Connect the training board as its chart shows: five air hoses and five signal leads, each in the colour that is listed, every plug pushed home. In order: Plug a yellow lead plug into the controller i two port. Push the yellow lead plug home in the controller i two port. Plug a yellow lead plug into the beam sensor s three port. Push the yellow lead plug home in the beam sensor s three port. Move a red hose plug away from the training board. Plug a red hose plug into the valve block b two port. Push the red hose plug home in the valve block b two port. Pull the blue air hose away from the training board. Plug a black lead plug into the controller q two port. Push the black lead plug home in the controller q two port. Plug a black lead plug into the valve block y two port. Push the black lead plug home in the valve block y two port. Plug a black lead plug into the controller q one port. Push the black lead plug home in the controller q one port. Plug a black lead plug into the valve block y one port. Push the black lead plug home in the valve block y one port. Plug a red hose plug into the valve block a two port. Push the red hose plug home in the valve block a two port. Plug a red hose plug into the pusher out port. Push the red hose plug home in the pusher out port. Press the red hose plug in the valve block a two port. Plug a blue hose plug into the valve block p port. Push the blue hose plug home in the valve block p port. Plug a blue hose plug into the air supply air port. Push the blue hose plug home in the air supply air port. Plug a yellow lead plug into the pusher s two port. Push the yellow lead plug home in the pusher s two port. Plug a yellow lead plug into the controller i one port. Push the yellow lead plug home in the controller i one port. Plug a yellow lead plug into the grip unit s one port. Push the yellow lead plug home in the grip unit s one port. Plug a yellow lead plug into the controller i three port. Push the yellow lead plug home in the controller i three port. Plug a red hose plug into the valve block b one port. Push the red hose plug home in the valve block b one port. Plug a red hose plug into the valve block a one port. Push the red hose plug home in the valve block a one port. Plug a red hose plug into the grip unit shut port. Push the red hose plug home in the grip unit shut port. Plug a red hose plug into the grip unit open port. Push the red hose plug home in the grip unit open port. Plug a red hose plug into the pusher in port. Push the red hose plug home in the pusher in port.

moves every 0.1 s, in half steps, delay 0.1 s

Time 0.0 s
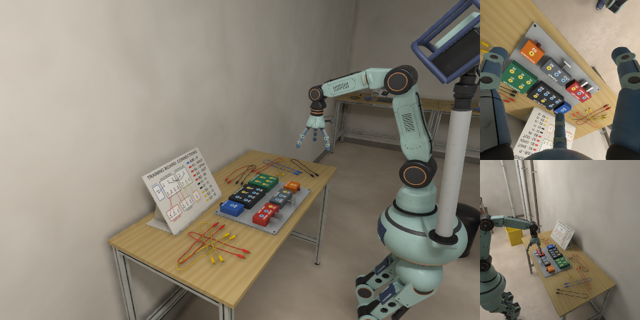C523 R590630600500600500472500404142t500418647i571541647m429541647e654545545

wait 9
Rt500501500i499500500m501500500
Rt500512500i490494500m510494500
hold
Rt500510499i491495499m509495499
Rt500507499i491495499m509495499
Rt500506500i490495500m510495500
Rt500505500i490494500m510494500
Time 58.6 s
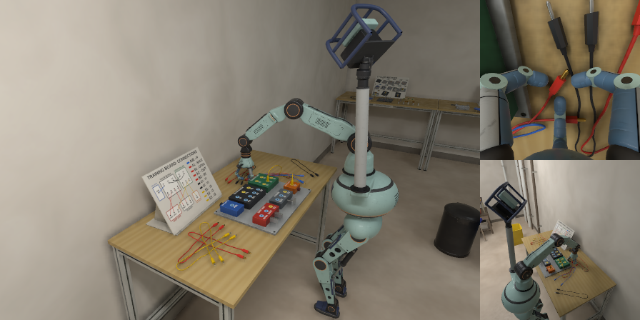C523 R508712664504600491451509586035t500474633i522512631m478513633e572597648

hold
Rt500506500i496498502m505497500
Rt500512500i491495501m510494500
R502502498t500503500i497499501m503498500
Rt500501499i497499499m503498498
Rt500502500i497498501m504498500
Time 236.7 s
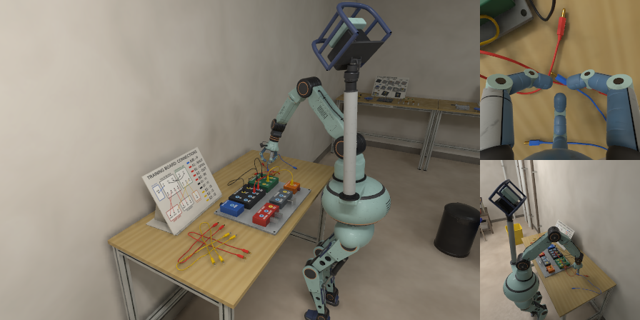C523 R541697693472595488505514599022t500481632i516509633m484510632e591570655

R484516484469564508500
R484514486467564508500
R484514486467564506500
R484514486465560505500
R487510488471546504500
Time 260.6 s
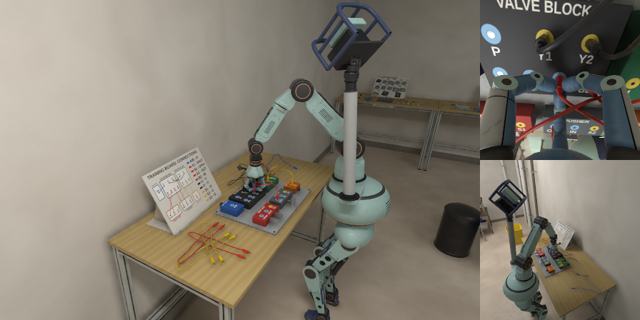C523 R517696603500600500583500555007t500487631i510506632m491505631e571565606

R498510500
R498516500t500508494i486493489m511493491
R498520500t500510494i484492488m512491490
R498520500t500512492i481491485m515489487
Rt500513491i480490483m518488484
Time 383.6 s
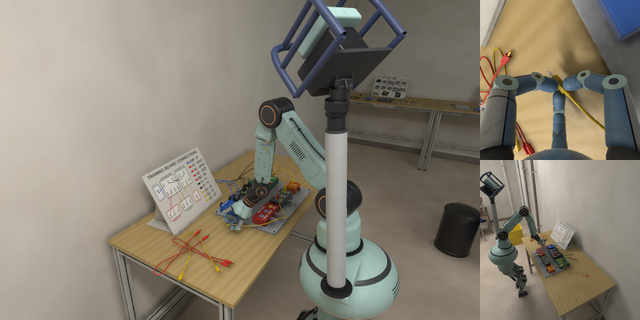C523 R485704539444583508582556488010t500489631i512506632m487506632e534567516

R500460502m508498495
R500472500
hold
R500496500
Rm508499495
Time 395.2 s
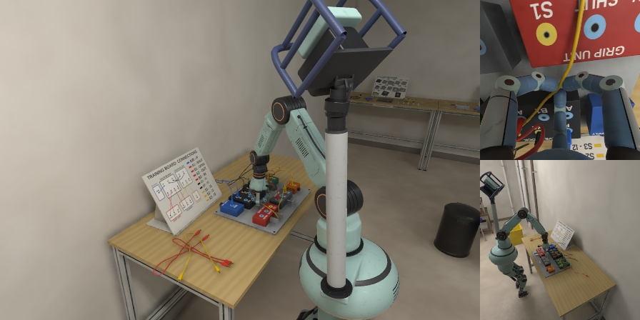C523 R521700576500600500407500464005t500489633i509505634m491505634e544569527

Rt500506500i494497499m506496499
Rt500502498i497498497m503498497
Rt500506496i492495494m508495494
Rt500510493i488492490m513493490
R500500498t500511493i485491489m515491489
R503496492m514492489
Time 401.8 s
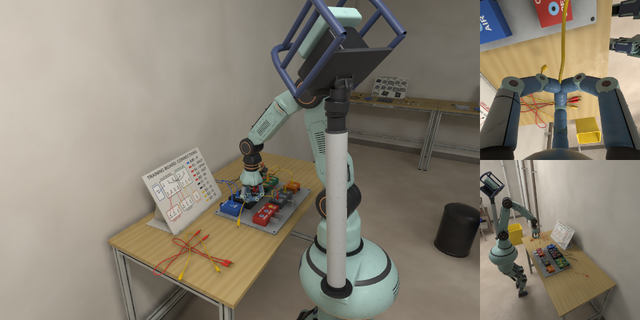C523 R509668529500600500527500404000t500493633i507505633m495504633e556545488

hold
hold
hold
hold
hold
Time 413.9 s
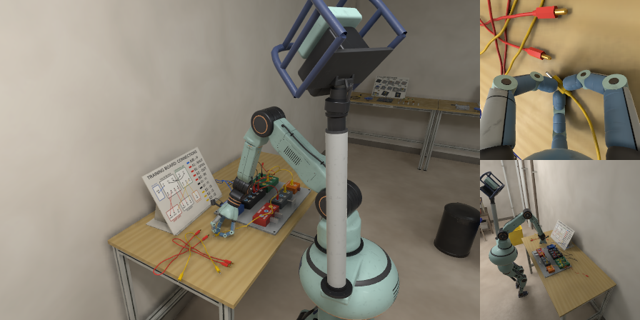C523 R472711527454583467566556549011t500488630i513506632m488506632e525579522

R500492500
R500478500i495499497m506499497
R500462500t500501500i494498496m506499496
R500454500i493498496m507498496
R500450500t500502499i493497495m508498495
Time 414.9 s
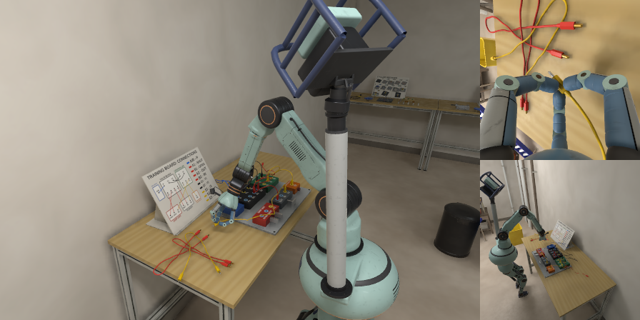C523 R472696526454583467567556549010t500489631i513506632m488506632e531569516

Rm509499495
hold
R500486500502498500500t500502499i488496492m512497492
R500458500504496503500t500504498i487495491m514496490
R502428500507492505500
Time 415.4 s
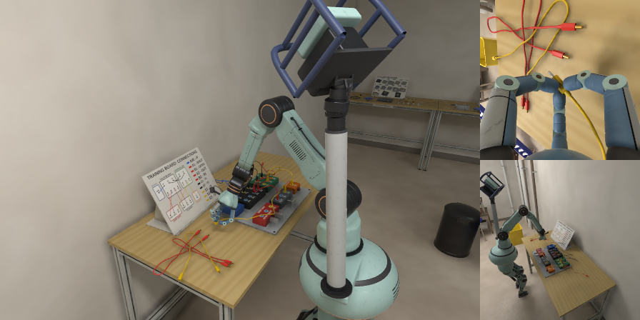C523 R472693527454583467566556550009t500490630i513506632m488506632e532568515

R506404503511488508500
R511390508517482510500t500502499i486496490
R519386511522476513500t500501500m514497490
R526386518526470516500i486496491
R537388527530468518500t500500501
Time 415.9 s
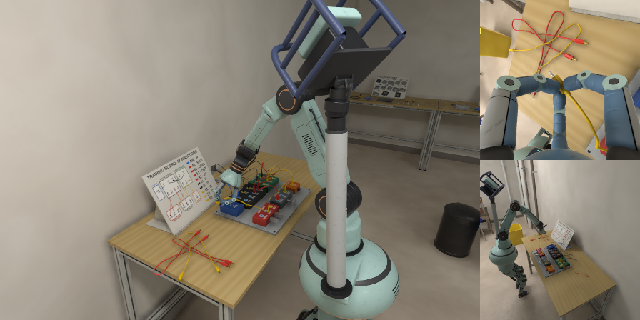C523 R475666529451583473551553568008t500491629i513506632m488506632e545553503

R549400539534466519500i487497491
R560414552536462519500
R568434566540460517500
R574458579542460516500t500499502m514498491
R577478587542462516500
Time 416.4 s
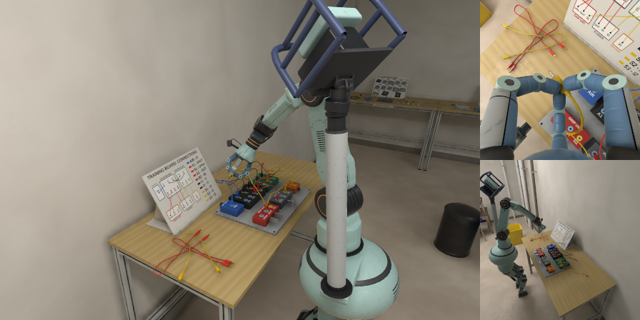C523 R491642542444581483515530594008t500491629i512506632m488506632e562544491

R576492595543464514500
R571500600541466512500m513498491
R568504606541466510500t500499501
R561504605539468507500m513499491
R556502608541470508500
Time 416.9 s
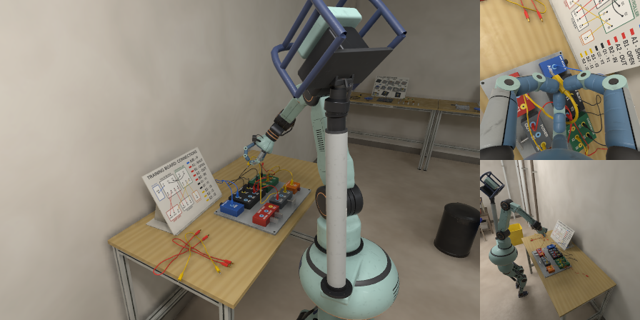C523 R510640569438578494481492598009t500490631i512506632m488506632e565545499

R554502612541470508500i488498492
R551502614542470506500i487497491m514498490
R545508615544470504500
R539518612544470504500
R534538606544472504500t500506497i489494493m511494493
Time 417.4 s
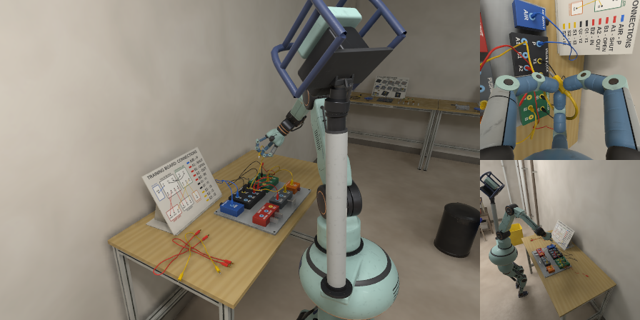C523 R525642602433574506453452574009t500489631i512506632m488506632e569556521

R531560601546472502500
R524580588546472500500
R518596573544474500500
R513608554540478499500t500503499i490495493m510495493
R509616538536480499500t500502500i491496494m509496494
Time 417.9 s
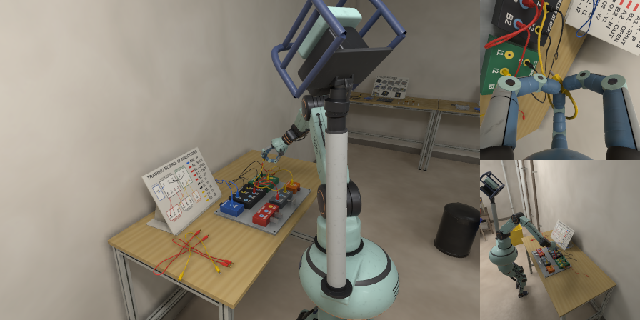C523 R531663624429569517439429536007t500492629i512506633m488505633e573573541

R505602525529484498500i492496495m508497495
R502572512516492498500t500501500i493497495
R499558504510496499500t500500501i493497496m507498496
R500572500510496499500i494498497m506499497
R500568500508496499500t500499501i495498497
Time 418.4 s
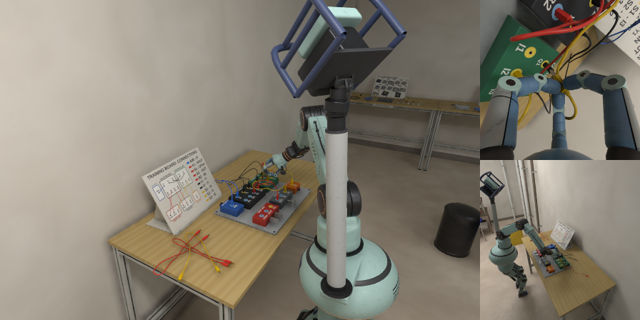C523 R532685628428566521436425517007t500492630i512506633m488505633e574586550

R500536500t500499501m505499497
Ri496499498m504500498
Rt500499501
Ri497499498
Rt500499501m503500498
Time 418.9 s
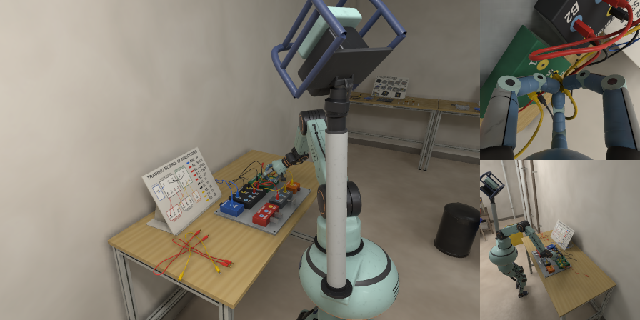C523 R532690628428566522436425515008t500491631i512506633m488505633e574589552

R500502500500502498500t500499501
R502506498501500494500i497500499m503501499
R502508498503500490500
R502508500504500488500
R500508498503500490500
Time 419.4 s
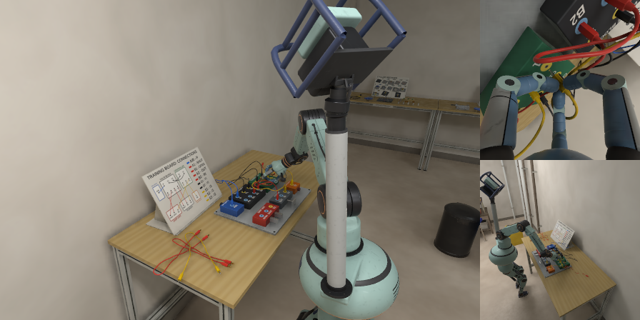C523 R532691628432570523431429514009t500490632i513506634m488506634e572587551

R500508498
R500508500
R500508500
R500506500
R500504500
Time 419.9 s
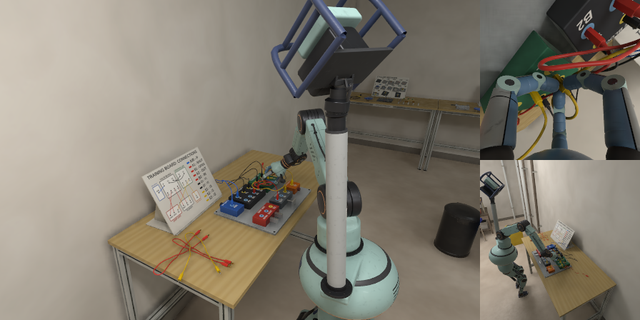C523 R532693628434571524430430513009t500490632i513506634m488506634e572588551

Rt500499501
hold
Ri496499498
R500500500497500494500t500501499m504499497
R500500500491500479500t500503498i494497496m507498496
R500502500490500472500t500505496i491495493m510496493
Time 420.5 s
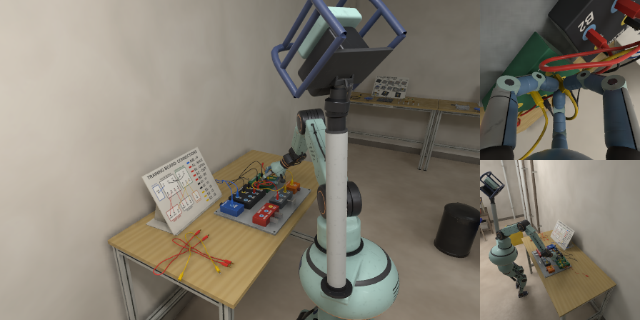C523 R532694628439576521425436515009t500490632i512506634m488505633e570587550

R500506500t500506496i489494492m512495492
R500510500
R500512500500500498500
R500510500t500502499
Rm511496493
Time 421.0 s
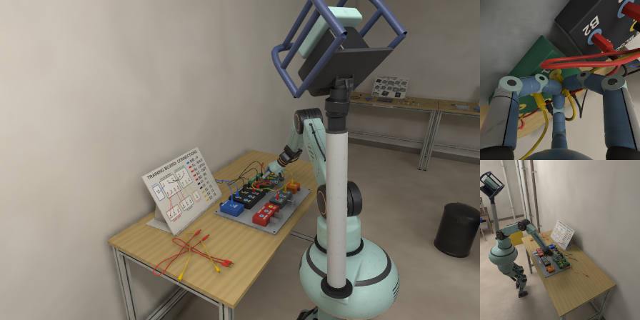C523 R532695628445581520420442517006t500493629i512507633m487505633e569587550

R500506500
hold
hold
Rt500501500i490495493m510496493
Rt500497502i495497496m506499496
R500504498t500490503i501501498m499503498
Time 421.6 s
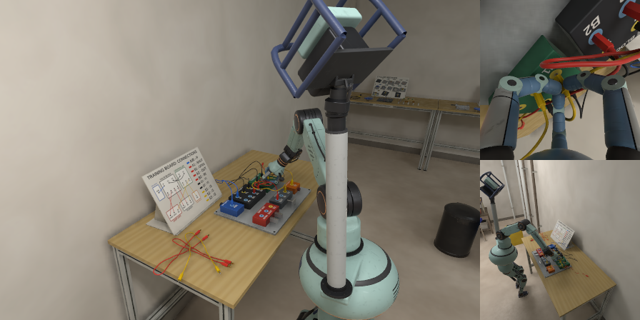C523 R533695628445581520420442517007t500493629i512507633m487505633e569587550

Rt500488503i504503499m496505499
R498502500t500491502i505503500m496505500
Rm496504501
Ri502501501
Rt500499500
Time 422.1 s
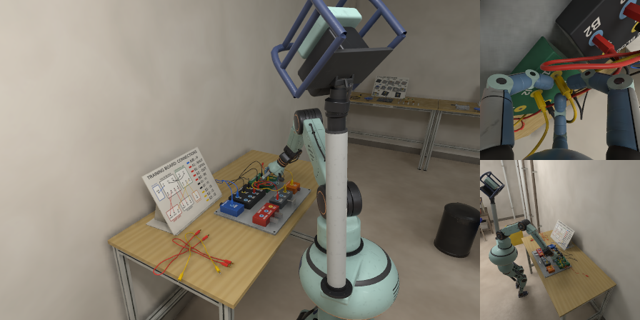C523 R532696628445581520420442517023t500481632i517510633m483511633e569587550

R500500500
hold
R500498500498500498500m499500500
R498498500497500494500
R496498501494500487500
R496498501489500474500
R494498503487500464500m500499500
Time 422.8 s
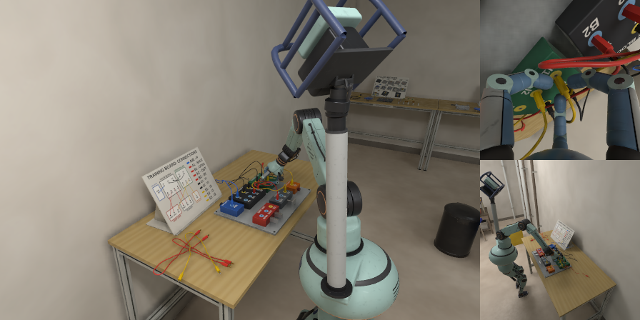C523 R532695628449584518418446518023t500481632i517510633m482510633e567587550

R492498503487500458500
R494500503487500458500
R496500503486500458500
R496500503487500460500i499500499m501500500
R494500503488500466500
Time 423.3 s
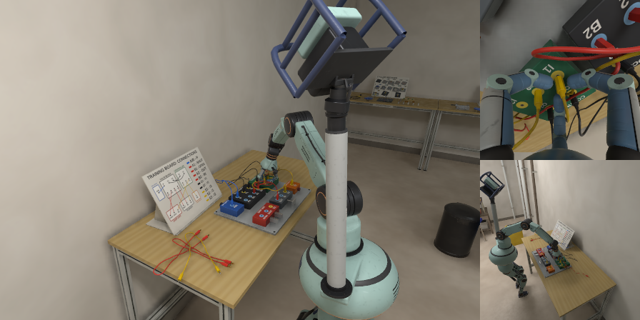C523 R532695628486599505404485523023t500481632i517509633m483509632e556593550

R496500501491500477500m501501501
R498502500496500487500m500501501
Ri499501500
hold
hold
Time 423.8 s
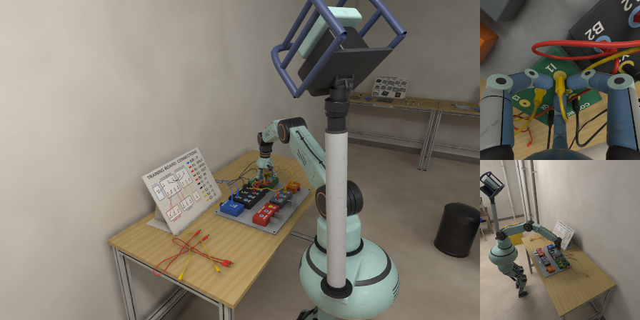C523 R532695628500600500403500523022t500481632i516509632m484509633e553597551

Rt500505500i496498501m505497500
hold
Ri496498500
Rt500504500i495497499m505497499
Rt500504500m501500499
Rt500502500i498499500m501500499
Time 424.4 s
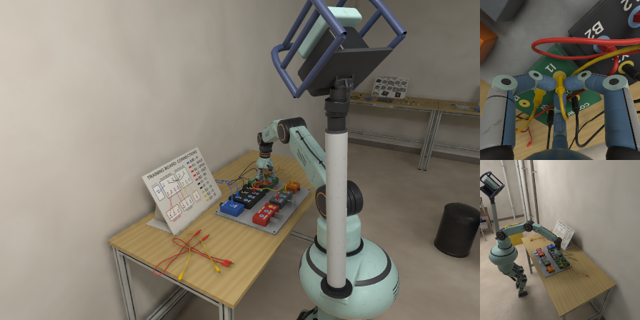C523 R532695628500600500403500523010t500487633i512506633m489506633e553597551

Rt500505496i492496494m509495494
Rt500510492i485492488m516491488
Ri486492489
R502502500t500508494i487493490m513492490
R502508500t500508495i488493491m513492491
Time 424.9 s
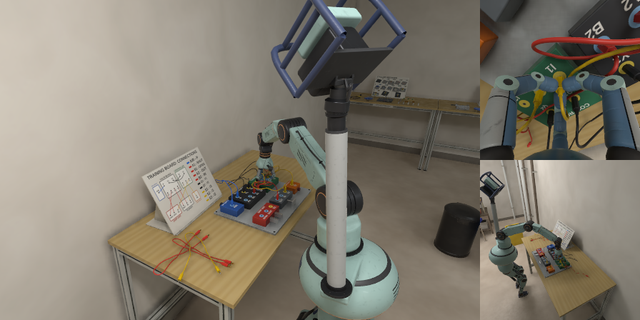C523 R532695628500600500403500523007t500488632i510506632m490506632e553597551

R500516500
R500522500t500509494i486492490m514492489
R500524500t500510493i485492489m515491488
R502524500t500511493i484491488m516491488
Rt500511492i484491487m517490487
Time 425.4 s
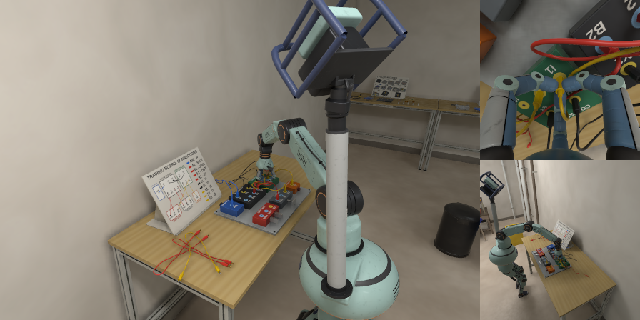C523 R532697628500600500403500523008t500488631i511506631m490506632e553598552

Rt500512492i483491487
R500510500
R500506500m517490486
R500502500
R500500500m517490487
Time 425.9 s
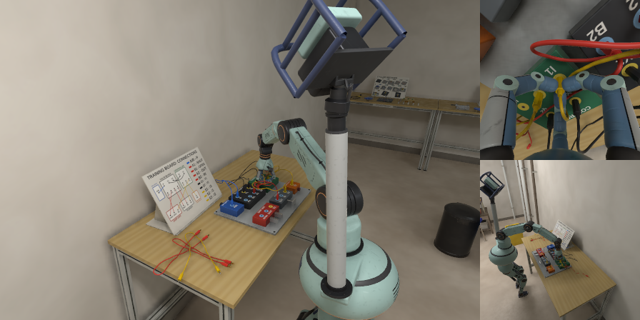C523 R532697628500600500403500523007t500488632i511506632m490506632e553598552

Rt500511492
Rt500510493i485492488m515491488
Rt500507495i489494492m511493492
hold
Rt500506496i490495493m510494493
Rt500497500i499500498m500500498
Rt500484503i513508502m487508502
Rt500479504i519512504m480511504
Rt500482503i520512504m480512504
Ri517510503m485509502
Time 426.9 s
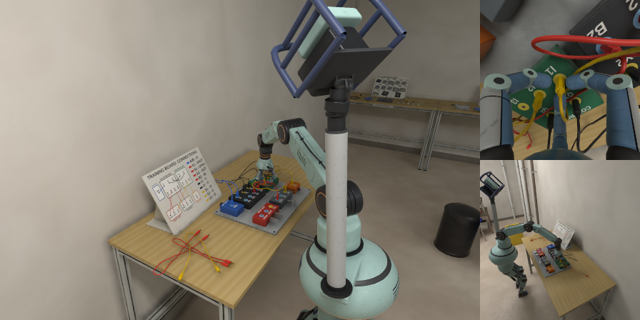C523 R532697628500600500403500523038t500471635i522513634m477513635e553598552

Ri513507501m495503500
Ri510505501
Rm502499500
R498498498i505501501
R498494498i503500500
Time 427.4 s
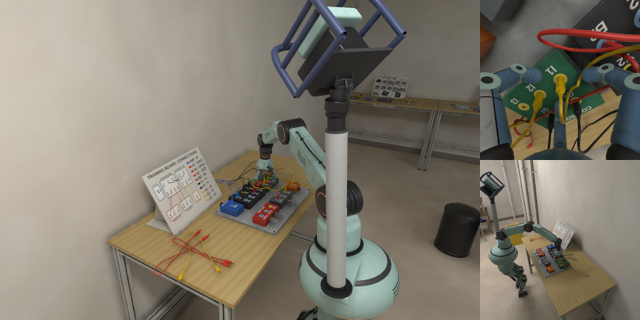C523 R532697628500600500403500523057t500465636i534521636m469518635e553598552

R498484498i501499500
R500470498i500498500
R500450500500502500500i499498500
R497430496502504500500i498498500
R490410483502508500500
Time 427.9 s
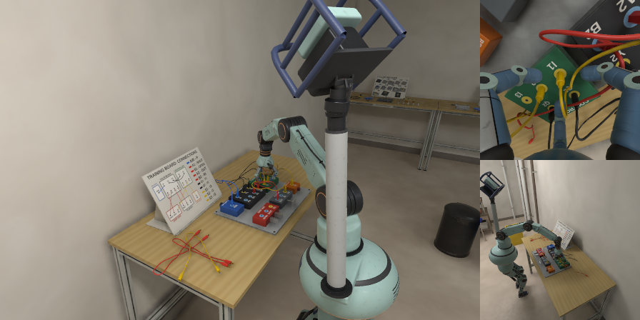C523 R532689628500600500403500524056t500465635i534518636m470517636e553592549

R485404464504514503500i497499500
R476410438504518503500i497500500
R467424415504518503500
R459444398503518504500
R456466389501516504500
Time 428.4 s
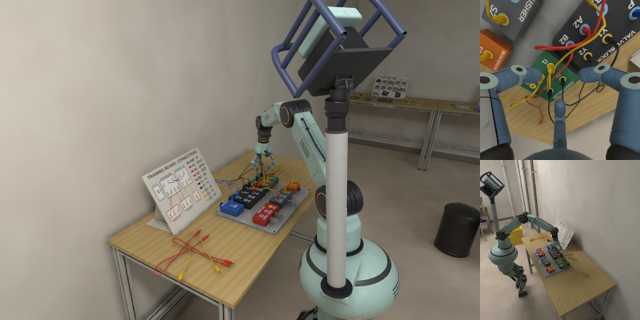C523 R526668615498600504407497536054t500465635i531518636m470517636e553573536

R455484387502514502500
R453494387502514502500
R453498383501514504500
R453500383501512504500
R455500387502512502500
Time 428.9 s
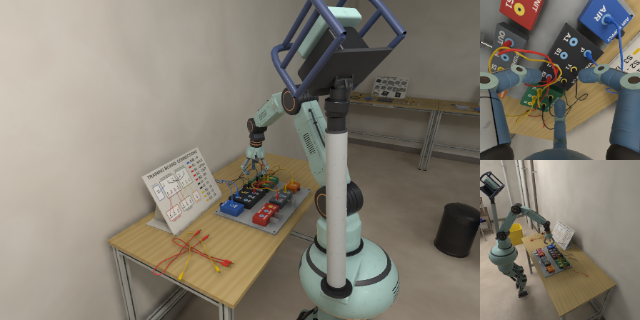C523 R513663582495599509414491550054t500465635i530518636m470517636e551554509

R453500387500512502500
R453500385499512504500
R455500385499512504500
R455500383501512504500
R455500385501510504500
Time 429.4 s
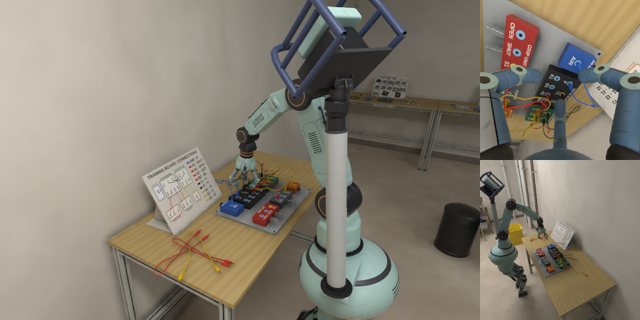C523 R500663550494599512420488559054t500465635i530518636m470517636e553547493

R453500387499510504500
R453504387499512504500
R455508387501512504500
R453514385501512506500
R453522387499514506500
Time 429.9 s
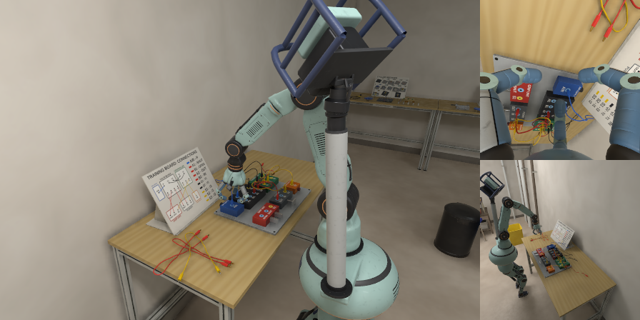C523 R488664519492598515428483567054t500465635i530518636m470517636e552545483

R454536391499514506500
R457550397501514506500
R462566404501516506500
R467582419501516506500
R474588436501514506500
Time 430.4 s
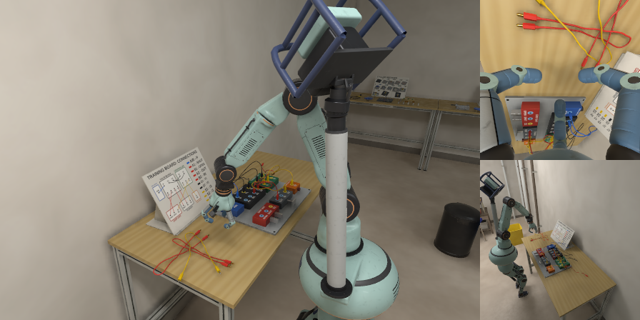C523 R477677492489598519439478576054t500465635i530518636m470517636e537550477

R483570461499510504500
R492558481499508504500
R497566492499506504500
R499566494499504504500
R498538498500502502500
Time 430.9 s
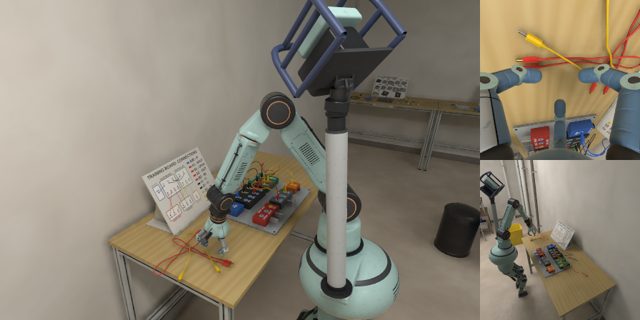C523 R473696484488597521447476581054t500465635i530518636m470517636e522560475

hold
hold
hold
R504514497
R511530495
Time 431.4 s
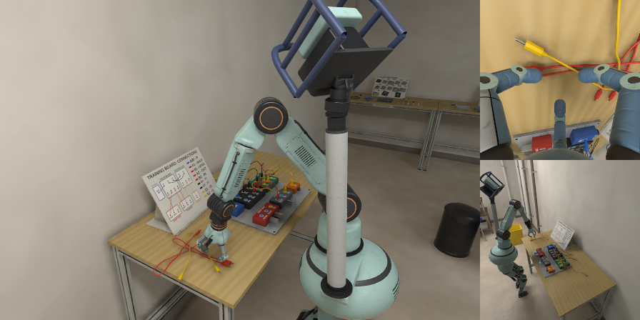C523 R473699484487597521447475581054t500465635i530518636m470517636e521561475

R515536496
R513534496
R508526497
R502520498
R490510497
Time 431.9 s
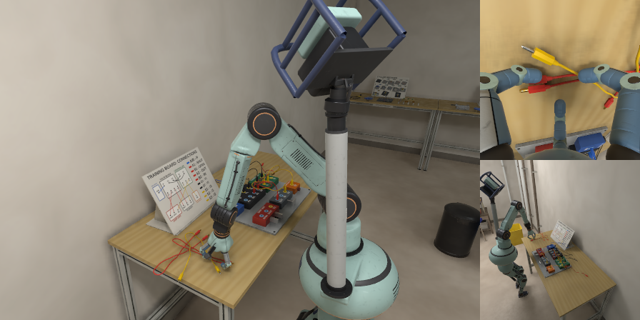C523 R476708482487597521447475581054t500465635i530518636m470517636e515566474

R482504496
R480500495
R478500495
R476500495
R476500497
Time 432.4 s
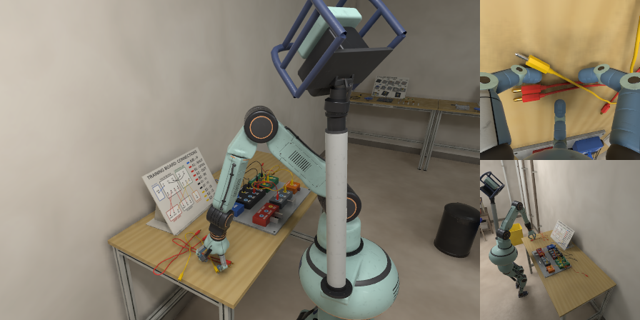C523 R472709481487597521447476581054t500465635i530518636m470517636e514568474

R478500497
R480498495
R488492496
R498482500
R502468500
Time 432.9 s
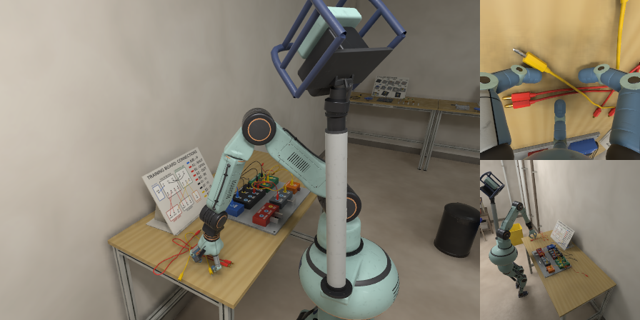C523 R467708480487597521447476581054t500465635i530518636m470517636e513569473

R502460500
R500472500
hold
hold
hold
